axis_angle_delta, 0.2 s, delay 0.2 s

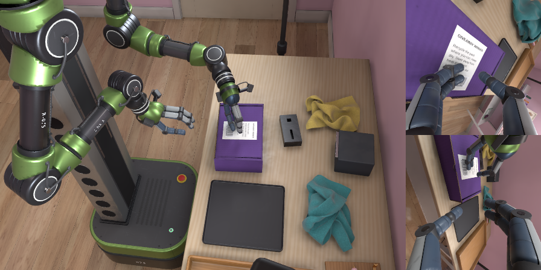R 295 -88 189, 83 4 -56, 56 3 83, 40, tips 0 -29 146, 12 28 147, -12 28 147. L 448 -10 105, 27 -50 -82, 38 -73 57, 26, tips 0 18 146, 12 -25 149, -12 -24 149. Base. Camera 546 -829 1175, -16 58 -80, 99 15 -9

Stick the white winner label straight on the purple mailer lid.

right position: -0.2 0.1 0.0; rotation: -0.92 -0.40 0.01 0.1; gripper: 4.0; thumb: 0.0 0.0 0.0; index: 0.0 0.0 0.0; middle: 0.0 0.0 0.0
left position: -2.8 0.0 -1.6; rotation: -0.99 0.11 0.10 0.5; gripper: 2.2; thumb: 0.0 0.0 0.0; index: 0.0 0.2 -0.1; middle: 0.0 0.7 -0.2
base: 0.0 0.0 0.0
